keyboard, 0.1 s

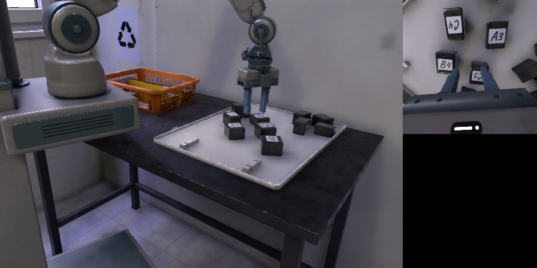R 167 293 914, -1 100 1, 91 0 41, 44. Base. Camera 379, 1 38 92, 100 -3 0

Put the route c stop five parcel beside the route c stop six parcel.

> d8 f2 s6 e3
